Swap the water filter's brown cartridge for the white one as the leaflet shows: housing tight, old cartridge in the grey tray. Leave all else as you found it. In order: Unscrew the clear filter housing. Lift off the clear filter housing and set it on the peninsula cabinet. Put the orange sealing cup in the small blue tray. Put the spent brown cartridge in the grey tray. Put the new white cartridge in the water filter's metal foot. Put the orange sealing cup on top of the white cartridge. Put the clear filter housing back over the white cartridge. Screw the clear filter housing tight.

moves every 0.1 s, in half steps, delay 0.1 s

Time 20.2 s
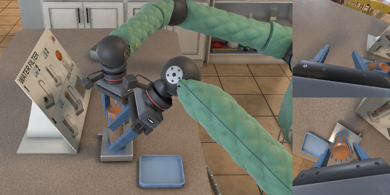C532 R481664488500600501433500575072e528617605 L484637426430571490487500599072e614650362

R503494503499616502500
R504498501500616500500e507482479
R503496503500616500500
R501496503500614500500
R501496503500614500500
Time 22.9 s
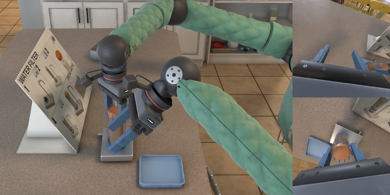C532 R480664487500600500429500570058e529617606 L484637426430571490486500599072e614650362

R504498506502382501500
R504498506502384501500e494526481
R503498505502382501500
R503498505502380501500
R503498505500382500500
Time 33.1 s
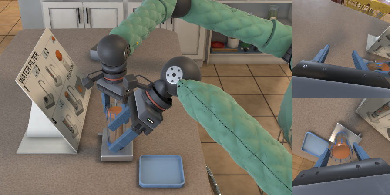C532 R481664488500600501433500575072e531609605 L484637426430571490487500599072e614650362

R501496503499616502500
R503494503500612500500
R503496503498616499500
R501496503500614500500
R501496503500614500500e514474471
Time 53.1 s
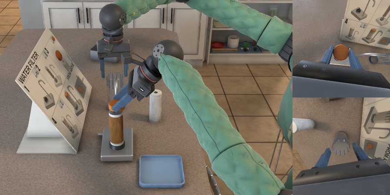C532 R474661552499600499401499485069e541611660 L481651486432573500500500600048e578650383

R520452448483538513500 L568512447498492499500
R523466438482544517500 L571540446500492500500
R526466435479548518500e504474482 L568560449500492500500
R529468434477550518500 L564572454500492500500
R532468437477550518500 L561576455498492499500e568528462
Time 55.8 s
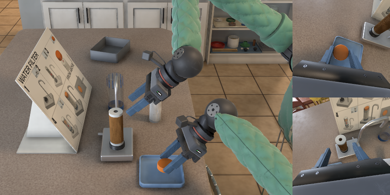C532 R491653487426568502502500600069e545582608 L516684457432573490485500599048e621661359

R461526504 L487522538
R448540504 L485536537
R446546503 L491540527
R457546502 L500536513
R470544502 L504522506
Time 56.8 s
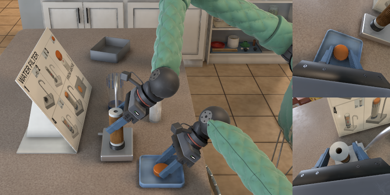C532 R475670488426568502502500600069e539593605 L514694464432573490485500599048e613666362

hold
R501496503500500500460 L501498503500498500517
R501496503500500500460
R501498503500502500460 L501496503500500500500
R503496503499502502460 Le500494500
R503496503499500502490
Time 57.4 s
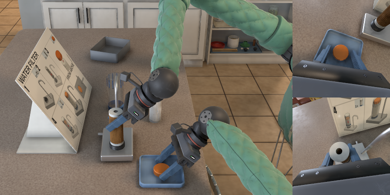C532 R475670488426568502503500600041e539593605 L514694464433573489484500599065e613666362

R503496503498500499490
R501484503498500499490
R501460503500500500500
R498438506 L503480503
R489428513e507482504 L503452503
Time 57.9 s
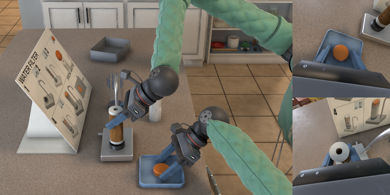C532 R475667488426567502503500600041e540592606 L514694464433573489484500599065e613665362

R472430533500502500500e505486516 L503430518500504500520
R451438557500504500500e502494532 L503422541500508500500
R441452582500506500500e499504548 L504424569500514500500
R442464597500506500500e499506559 L506430590498518499500
R454474605499506502500e501508566 L508440602500520500500
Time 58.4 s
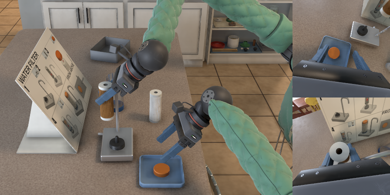C532 R465651499426568504506500600041e542587615 L514678472432573493490500599085e606660365

R464478608499506502500e504510571 L512444609499520502500
R471482613500506500500e506510576 L512450614499522502500
R475488612500504500500e509512575 L512460614500522500500
R478494615500504500500e511516580 L511468618502522501500
R482498616500506500500e511520580 L510476620502522501500
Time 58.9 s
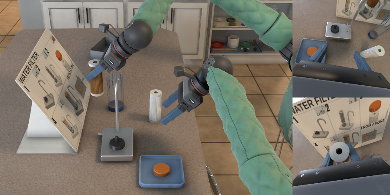C532 R455647527426567507510500599041e546586637 L517665500432573506509500600085e583654379

R485498620500506500500e514520578 L510484615500522500500
R488500618500504500500e516520577 L511494601500520500500
R491502615500504500500e520524578 L511500580499516502500
R493502614500504500500e521524575 L509502556501510503500
R495504616500506500500e525526576 L506502532502506501500
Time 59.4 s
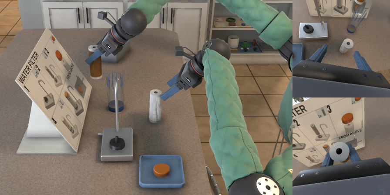C532 R451648557427567510514500599041e553589661 L519662527433572518526500596085e565651396

R497504617500506500500e526528574 L503498511
R498508618e530532575
R500510618500504500500e531532572
R503510617500504500500e533534570
R505510618500506500500e536534569 L502498501
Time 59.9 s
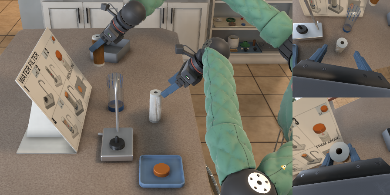C532 R450650588427567513518500598041e564595683 L519663531434572520529500596085e562651398

R507510616e537536565
R509510613503504499500e538536563
R511512613502504501500e540538562
R512514614500506500500e542538558
R517514613500506500500e546540558
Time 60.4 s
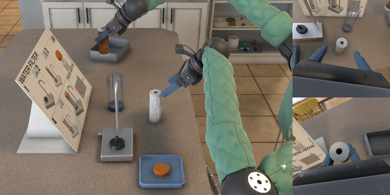C532 R452654619428567516522500598041e577603703 L519663531434572520529500596085e562651398

R521514615e549542556
R522514611500504500500e551542555
R524514609500506500500e549560556
R527514602e545570553
R526516593500504500500e542560544
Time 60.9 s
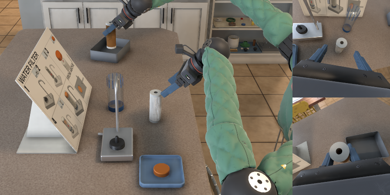C532 R456659649429568519526500597041e593615719 L519663531434572520529500596085e562652398

R520508572502504501500e531534527
R516504547
R511500525
hold
hold
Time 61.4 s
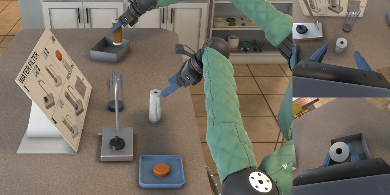C532 R461662666429567521528499596041e603625728 L519663531434572520529500596085e563652398

hold
R503496499
hold
R504494495 L503496497
R503494492 L504496495
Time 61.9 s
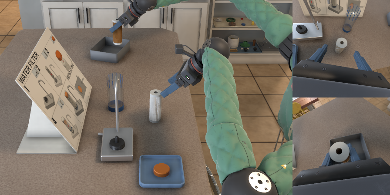C532 R461662666429567521528499596041e603626728 L519663531434572520529500596085e562652398

hold
L503498497
hold
R502498501
R487502513500502500500 L488510504
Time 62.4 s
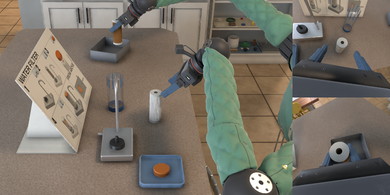C532 R461662666429567521528499596041e603625728 L519663531434572520529500596085e563652398

R467510529 L470526509
R458526539500502500500 L456542513
R460540537e474508489 L452550511
R475552523499502502500e478508490 L463550511
R493556508e481514494 L472546508
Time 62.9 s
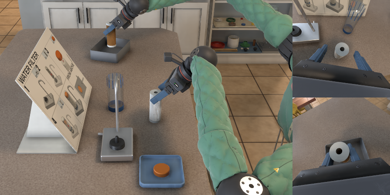C532 R452670674430568522530500595041e600627727 L510673534434572520529500596085e560657400

R502548501e483514494 L482538504
R504534499 L489528503
R503514497 L496516501
hold
L503498499
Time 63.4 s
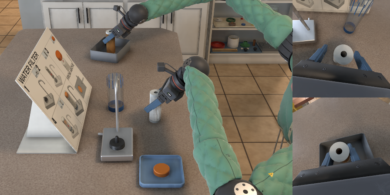C532 R452680674429567522530500595041e599630727 L506681535434572520529500596085e559663401

hold
R503498499500500500531 L501498498500500500460
L501496498500500500460
L503496499500500500460
L503496499500500500460
L503498497500500500460
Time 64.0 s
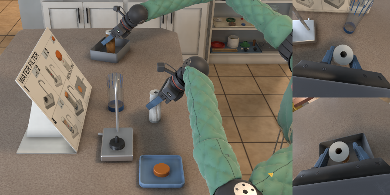C532 R452680674430567522530500595072e599630727 L506681535434572520529500596042e559663402

L503498497500500500490
R503492497 L503496497500500500490
R515474494 L503476499500500500490
R528452491500500500516 L501452496
R542428482501500498500 L501436485500498500500
R549414472501498496500e511474499 L498432468500494500500e510466489
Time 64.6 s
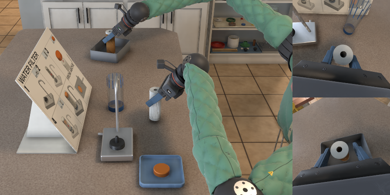C532 R454676674430567522530500595072e601630728 L505677535434572520529500596041e559661402

R542422444501494492500e490462486 L493438439500488500500e525470470
R530440417499490485500e467454472 L489450414500484500500e542480457
R521458395501486479500e448450459 L484464397500482500500e551492450
R519462388501486477500e441446450 L483474393500482500500e554498446
R521466389499486477500e439448448 L485484394500482500500e555502449
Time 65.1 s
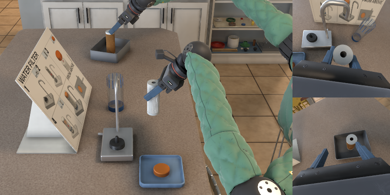C532 R463659657435574518523497597088e599620725 L503663518432572513518500598041e568654392

R523466387499484477500e439448444 L487488394499480502500e556504451
R524468390499484477500e440450440 L489490406499482502500e550504458
R526470384499484477500e436454434 L492490417500484500500
R524472384499484477500e435456430 L493490439500488500500
R522474383499486477500e432458425 L495492458500492500500
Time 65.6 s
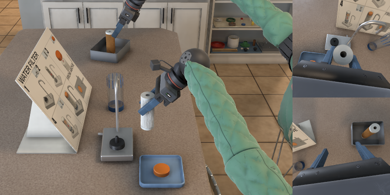C532 R468651628450586510509494599088e586607712 L499660493431572502503500600041e582653379

R522480385499486477500e433464423 L498496480
R522484385499484477500e434468421
R521490387499484477500e434474419
R518494384499484477500e431480411 L504496501
R514502384499484477500e428488406
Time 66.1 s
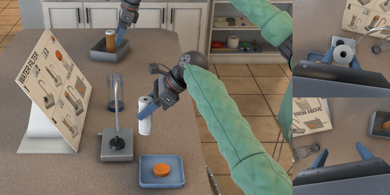C532 R473647597468595504494494600088e572597693 L498660487431572500499500600041e586653377

R510506381499484478500e427496404
R507514384499484478500e427504402
R504522387499484477500e427512397
R498528404501486479500
R496528417500488481500
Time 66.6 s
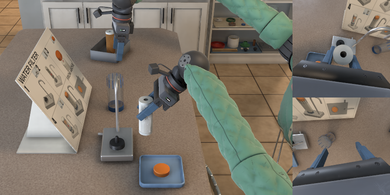C532 R475650567489599501479497598088e555594670 L498660487431572500499500600041e586653377

R497522440498492487500
R499514460499494491500
R502506482
hold
hold
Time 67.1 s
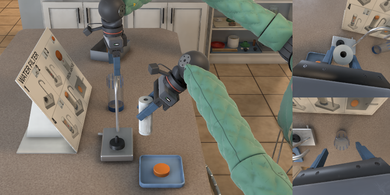C532 R474656552500600500471500596088e546598656 L498660487431572500500500600041e585653377

hold
hold
R502498501
hold
hold
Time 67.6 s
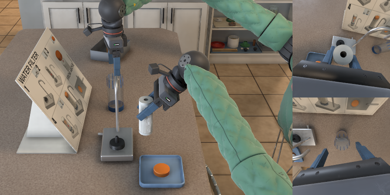C532 R474656552500600500471500596088e546598656 L498660487431572500500500600041e586653377

hold
hold
hold
R501498504 L503496505
R502498507 L502496507
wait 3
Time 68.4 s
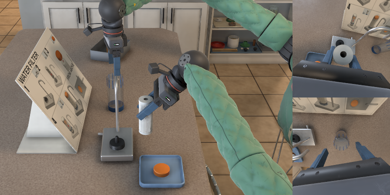C532 R474656552500600500471500596088e546598657 L498660488431572500499500600041e585653377

R501520503 L480496502
R500544506 L455498502
R499560508e482532496 L431500504
R501560504e483530494 L420500505
R504548501e484528492 L427498503
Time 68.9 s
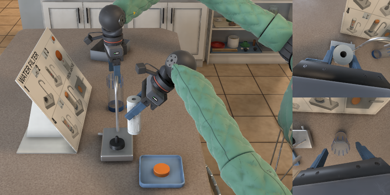C532 R473666553500600500471500596088e545601658 L487660488431573500500500600041e581654380

R504532501e486524491 L441502501
R504514501 L466514501
R504504501 L485528501
L497534501
L501534503
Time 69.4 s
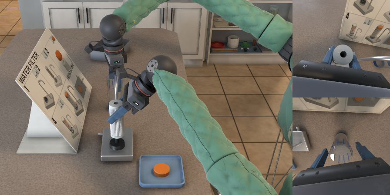C532 R473672553500600500471500596088e544604658 L476665488431572500499500600041e577656384

L501526504
L503520505
L503508503
R503496503
L503498505
